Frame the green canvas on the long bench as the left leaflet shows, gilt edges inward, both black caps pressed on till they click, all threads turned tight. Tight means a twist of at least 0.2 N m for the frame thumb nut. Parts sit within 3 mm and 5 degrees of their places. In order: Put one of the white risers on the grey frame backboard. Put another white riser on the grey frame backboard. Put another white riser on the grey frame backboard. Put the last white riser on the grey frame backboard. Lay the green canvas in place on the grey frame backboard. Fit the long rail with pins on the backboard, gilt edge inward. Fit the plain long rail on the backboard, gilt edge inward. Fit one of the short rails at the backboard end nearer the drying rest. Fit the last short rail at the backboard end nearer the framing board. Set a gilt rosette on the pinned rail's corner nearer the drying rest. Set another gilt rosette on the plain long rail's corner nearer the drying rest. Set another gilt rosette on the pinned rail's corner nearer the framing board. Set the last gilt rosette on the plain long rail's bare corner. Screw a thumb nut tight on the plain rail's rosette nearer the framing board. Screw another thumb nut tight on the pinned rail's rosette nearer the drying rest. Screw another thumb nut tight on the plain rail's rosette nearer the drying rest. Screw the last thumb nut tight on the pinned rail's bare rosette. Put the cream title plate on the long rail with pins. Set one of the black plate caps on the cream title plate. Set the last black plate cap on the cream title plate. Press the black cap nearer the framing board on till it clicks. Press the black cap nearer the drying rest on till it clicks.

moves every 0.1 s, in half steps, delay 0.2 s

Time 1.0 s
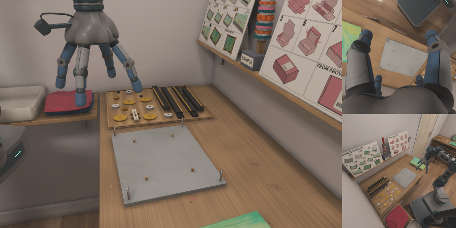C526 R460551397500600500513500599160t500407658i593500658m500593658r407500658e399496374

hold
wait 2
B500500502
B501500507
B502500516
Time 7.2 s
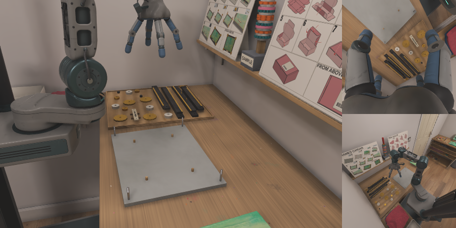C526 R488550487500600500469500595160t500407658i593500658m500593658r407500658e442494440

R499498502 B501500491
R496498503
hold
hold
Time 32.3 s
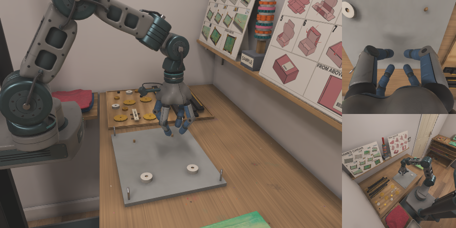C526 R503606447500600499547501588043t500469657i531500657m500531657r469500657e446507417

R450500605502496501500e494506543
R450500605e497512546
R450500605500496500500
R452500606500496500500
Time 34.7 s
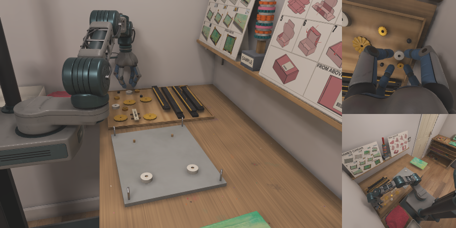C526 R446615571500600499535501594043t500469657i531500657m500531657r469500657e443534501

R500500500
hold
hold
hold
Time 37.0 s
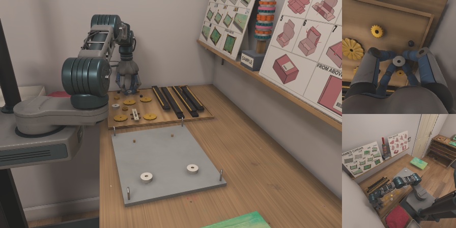C526 R447623571500600500535500594034t500474657i525500658m500526658r473500658e443537501

Rt500510496i486500493m500485494r515500494
Rt500515493i478500488m500478489r523500489
R503496499i477500488m500478489r523500489
R501470498i478500489
R499440497i479500489
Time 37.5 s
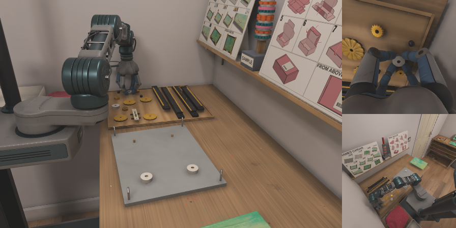C526 R447623570500600500535500594028t500477656i523500657m500524657r476500657e443537501

R502420480m500478489
R508422457
R517446425
R522476400e503464408
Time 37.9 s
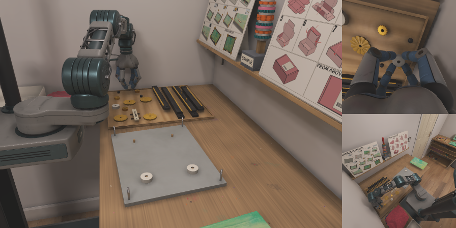C526 R447611568500600500535500594028t500477656i523500657m500524657r476500657e443529495

R523494389
R523498385
R522500386
R522500386
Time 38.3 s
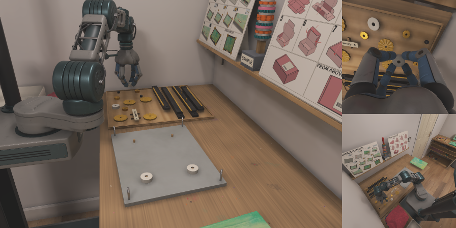C526 R452606547500600501535499594028t500477656i523500657m500524657r476500657e443520475

R522500386
R524500387
R525500386
R523498385
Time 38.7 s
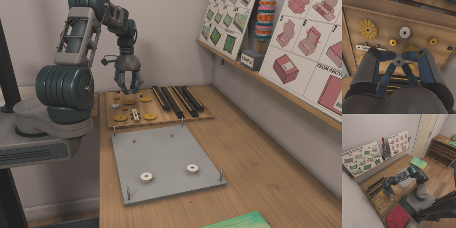C526 R455606526500600501535499594028t500477656i523500657m500524657r476500657e442514460

R522498386
R522500386
R524500387
R524500387
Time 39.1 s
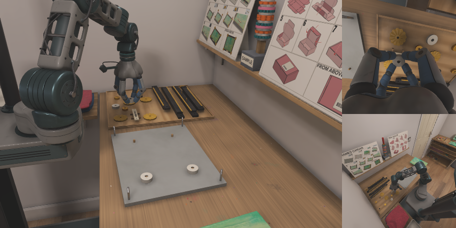C526 R461606499500600501535499594028t500477656i523500657m500524657r476500657e437505438

R524500387
R524500387
R522502386
R521508393
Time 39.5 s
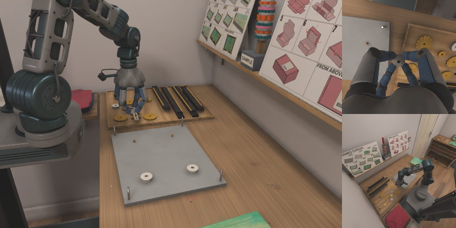C526 R465606475500600501535500594028t500477656i523500657m500524657r476500657e432500423

R518528414
R513548441
R506554469e515514511
R502546488e515516515
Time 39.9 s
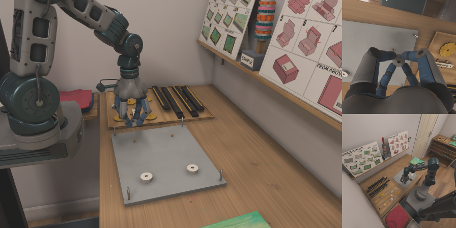C526 R469610455500600500535500594028t500477656i523500657m500524657r476500657e430499416

R501528498
hold
hold
hold
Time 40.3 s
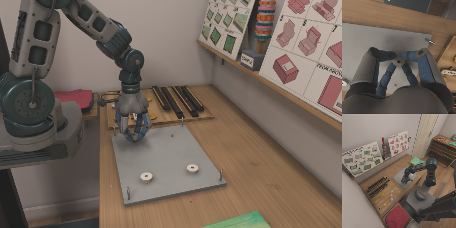C526 R470618453500600500535500594028t500477656i523500657m500524657r476500657e432502419

hold
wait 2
R497508501
R496518503
R496520503
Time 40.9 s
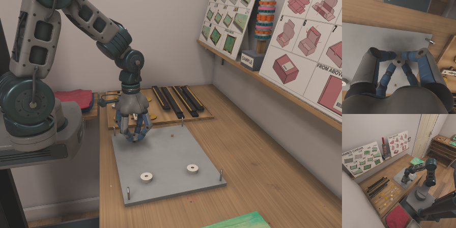C526 R470618453500600500535500594028t500477656i523500657m500524657r476500657e432502419

R499516502
R498510499
Ri480500490r523500488
hold
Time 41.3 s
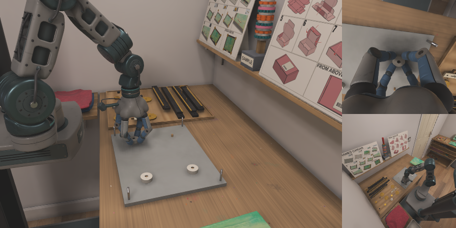C526 R469622453500600500535500594028t500477656i523500657m500524657r476500657e434503420

hold
Rt500507498i490500496m500488495r512500495
Rt500499500i499500500m500499500r500500501
Rt500498500i502500500m500502500r498500500
Rt500496500i504500500m500504500r496500500
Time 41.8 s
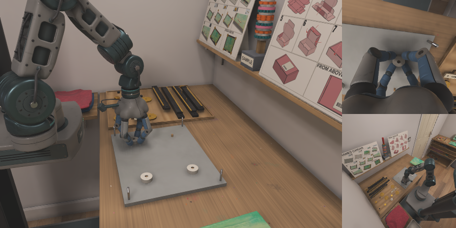C526 R469622453500600500535500594029t500476657i523500657m500524657r475500657e434503421

Rt500496499i504500499m500504499r496500499
Rt500498500
R502500501t500498500i504500500m500503500
Rt500498501r498500500
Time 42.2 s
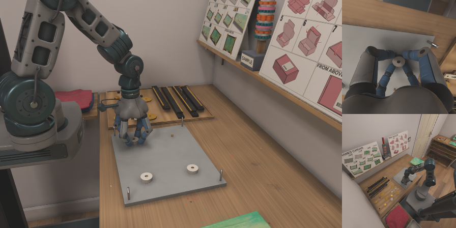C526 R469622453500600500535500594038t500472656i527500657m500528657r471500657e434503421

R502484501t500498501i503500501
R500456500t500498501
R494434510m500501500
R486426529500504500500i501500500
R478440556500508500500
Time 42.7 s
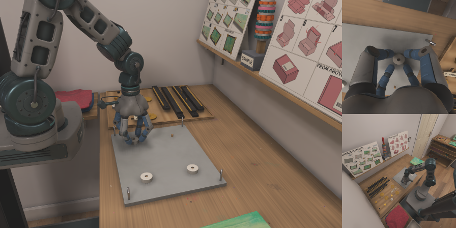C526 R469616453500600500535500594042t500469657i531500658m500530657r469500657e430500417

R467466580500512500500
R460488597500512500500
R457498602500514500500
R457500602502514501500
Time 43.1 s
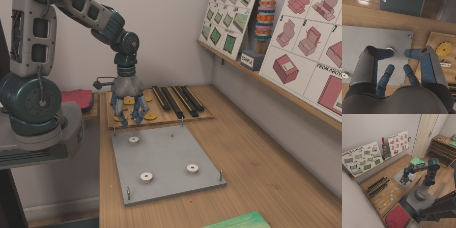C526 R464606466501600500541500591043t500469657i531500658m500531657r469500657e429499420

R456500599502514501500e528506561
R458500600502512501500e525508567
R458500603502514501500e522510572
R455500601500514500500e517512576
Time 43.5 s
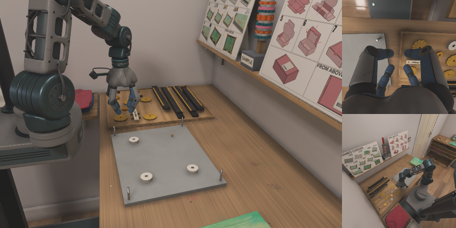C526 R455606487500600500550500587043t500469657i532500658m500531657r469500657e434501433

R456500599500514500500
R458500600502514501500
R456500599502514501500
R462514589502512501500
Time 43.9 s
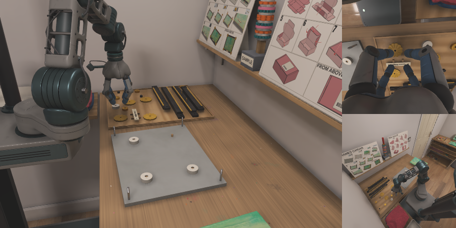C526 R446606508500600499559500581043t500469657i532500658m500531657r469500657e437504449

R470536570502508501500
R482548545503506499500
R493548521
R499534506
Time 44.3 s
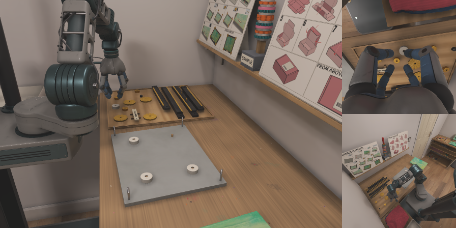C526 R439610526500600500565501576043t500469657i532500658m500531657r469500657e437510464

R501516498
hold
hold
hold
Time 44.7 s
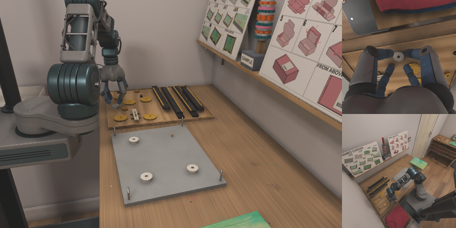C526 R438616527500600500565500576043t500469657i532500658m500531657r469500657e437512466

hold
R500516500t500502499i496500499m500498499r502500499
R501530498497500501500t500507498i489500496m500491497r509500497
R501536498t500502499i496500498m500497499r503500499
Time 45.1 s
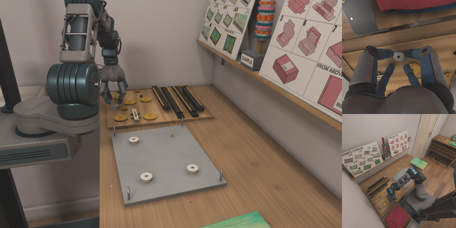C526 R438616527500600501565499576043t500469657i531500658m500531657r469500657e437512466

R502530501500500500500t500506498i490500496m500490497r510500497
R500518500t500497501i505500502m500503502r497500502
Ri506500503m500505503
Rt500496502i507500503m500506503r495500503
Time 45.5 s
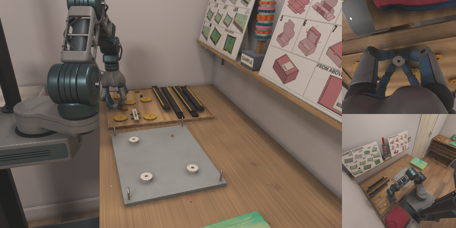C526 R438623527500600500565500576032t500474656i524500655m500525655r474500655e437514469

Rr497500501
Rr497500501
hold
Rm500504501
Rt500504500i496500500m500496500r504500500
hold
Rt500505500i495500500m500495500r505500500
Rt500505500i495500500m500495500r505500500
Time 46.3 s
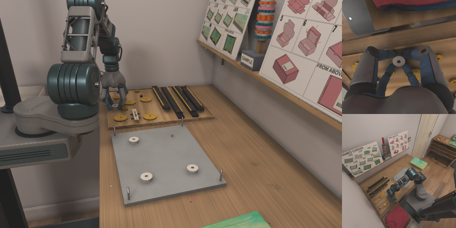C526 R438623527500600500565500576036t500473657i528500657m500528658r472500658e437514469

Rt500501500i495500500m500494500r501500500
Rt500503499i496500498m500495498r504500498
Rt500508496i488500494m500487494r513500494
Rt500514493i480500489m500479489r521500489
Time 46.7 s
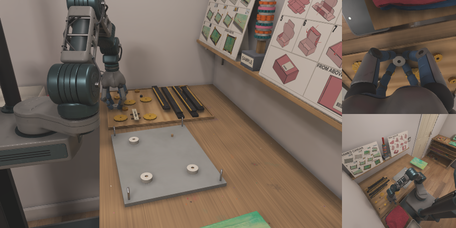C526 R439623527500600500565499576031t500476658i524500658m500526658r474500658e437514469

R499486497t500515493i478500489m500476488r523500489
R499456497m500477488r523500489
R507430492e501478466
R519420483r522500489e504472452
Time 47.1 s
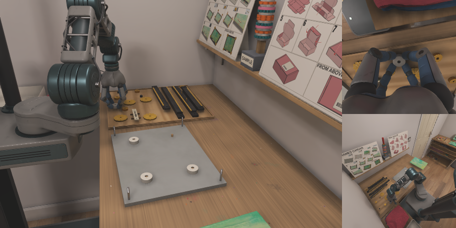C526 R438619527500600500565500576028t500477657i523500657m500524657r476500657e437513468

R539434462e508474445
R562462443
R575484427
R580494423
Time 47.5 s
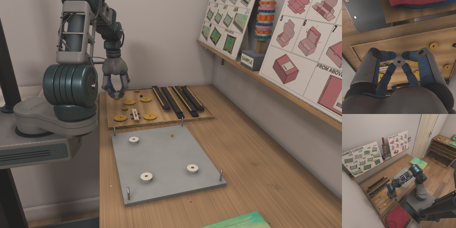C526 R446606520500600500565500576028t500477657i523500657m500524657r476500657e439507456

R580500423
R580500423
R581500421
R581500421
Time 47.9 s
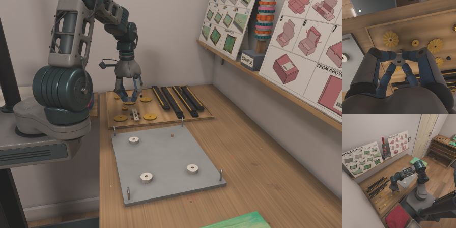C526 R460606505500600500565500576028t500477657i523500657m500524657r476500657e441505447

R580500423
R581500424
R581500424
R580500423
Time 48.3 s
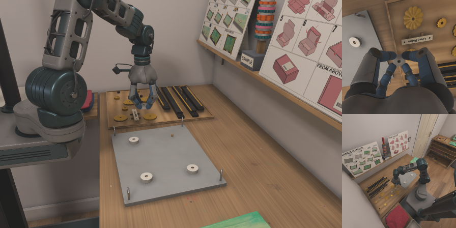C526 R479606487500600500565500576028t500477657i523500657m500524657r476500657e445503436

R580502423e518510471
R579504425e522514473
R567518434
R550542452
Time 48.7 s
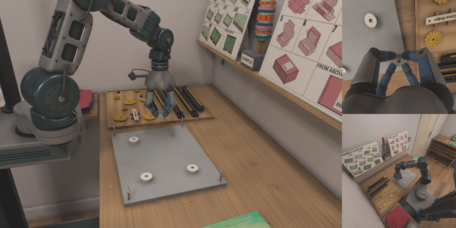C526 R494606473499600500565500576028t500477657i523500657m500524657r476500657e448504431

R529554473
R511550488
R504534497
R500516500
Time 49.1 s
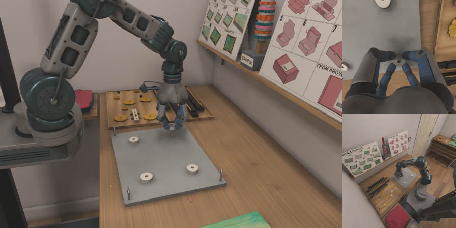C526 R503615463499600500565500576028t500477657i523500657m500524657r476500657e455508430

hold
hold
hold
hold
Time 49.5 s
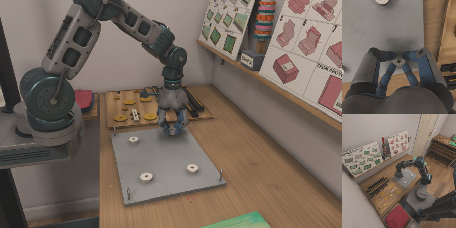C526 R503618463500600500565500576028t500477657i523500657m500524657r476500657e456509430

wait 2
R500510500
R500518500
R500522500
R498518499
hold
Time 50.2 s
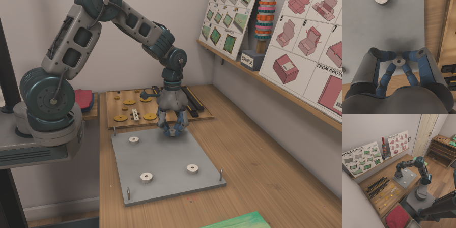C526 R503620463500600500565500576028t500477657i523500657m500524657r476500657e457510431

hold
hold
Rt500510495i483500492m500483492r517500492
R500500500t500503499i494500498m500494498r506500498
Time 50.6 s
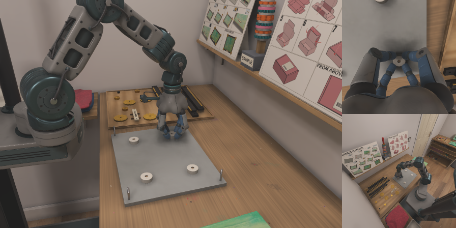C526 R503622463500600500565500576028t500477657i523500657m500524657r476500657e457510431

Rt500499500i501500500m500501500r499500500
Rt500497500i503500500m500503500r497500500
Rt500495500i505500500m500505500r495500500
Rt500487500i513500500m500513500r487500500
Ri511500500m500510500r489500500
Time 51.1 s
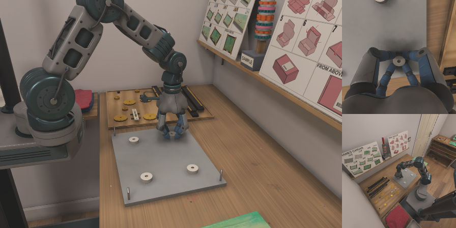C526 R503622463500600500565500576033t500474657i526500657m500527657r474500657e457510431

Rt500493500r493500500
hold
hold
R500496500
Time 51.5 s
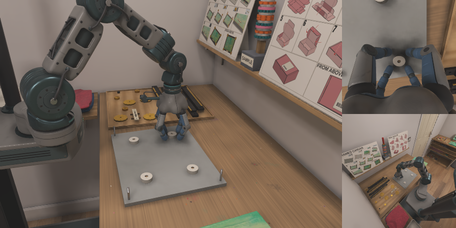C526 R503622463500600500565500576056t500463657i537500657m500537658r463500657e457510431

R500470500
R501440498
R496422486504504497500
R494424467505512496500
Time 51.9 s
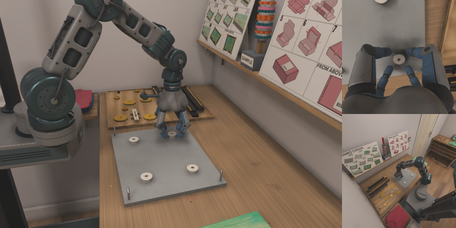C526 R503618463500600500565500576056t500463657i538500657m500537658r463500658e456509431

R487448433508522491500
R484476406513532485500
R480492388517538482500
R479496385517538482500
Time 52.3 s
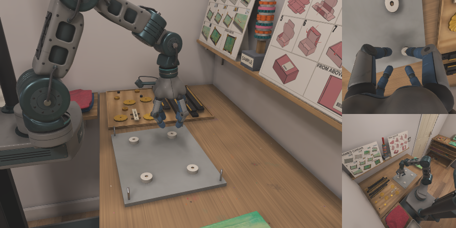C526 R501605451508600505575490565056t500463657i538500657m500538658r463500658e442502417

R478498387517538482500
R478500387517538482500
R478500387515538481500
R480500388514538483500
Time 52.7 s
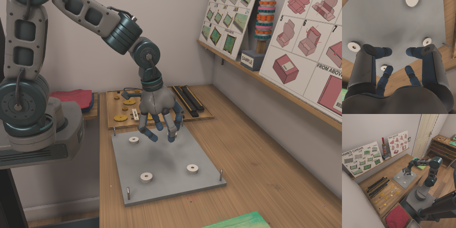C526 R496604427524596513588472540056t500463657i538500657m500538658r463500658e425498404

R479498390516538484500
R480498388517538482500
R480498388515538481500
R479500390515538481500e459508470
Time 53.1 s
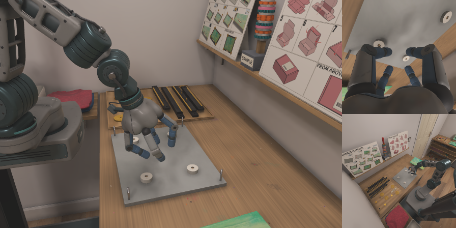C526 R492604404541590515590458511056t500463657i538500657m500538658r463500658e412498397

R479500390517538482500
R478500389517538482500
R482500389515538481500
R480500388515540481500
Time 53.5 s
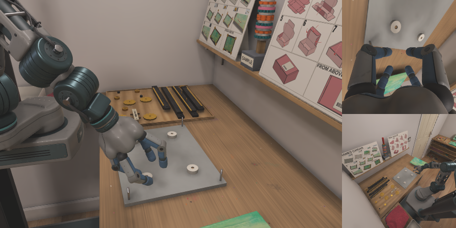C526 R488603381556582512582447481056t500463657i538500657m500538658r463500658e405499391

R478500389515540481500
R480500388515538481500
R482500389515538481500
R481500391516538479500
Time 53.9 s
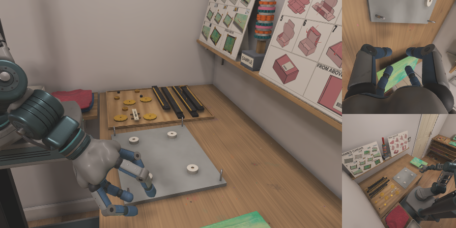C526 R484603357569573503565440453056t500463657i538500657m500538658r463500658e402502381

R480500392518538480500
R480502392517538482500
R483514399514536483500
R486530414511530485500
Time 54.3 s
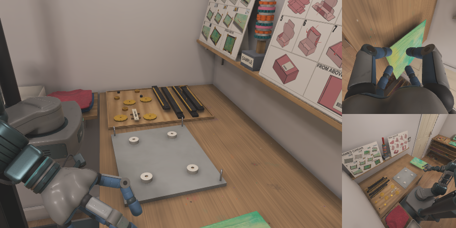C526 R481603337577564493544440433056t500463657i538500657m500538658r463500658e400506373

R490550444508520491500
R495562472503510495500
R499560493
R500550500500502500500
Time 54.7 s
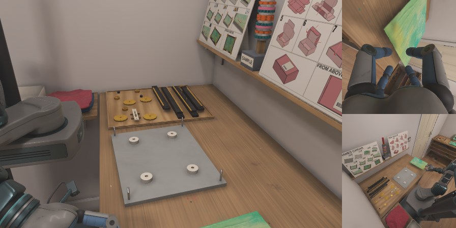C526 R478612321580558483525442422056t500463657i538500657m500538658r463500658e400516358

R499528502
R499510502
hold
hold
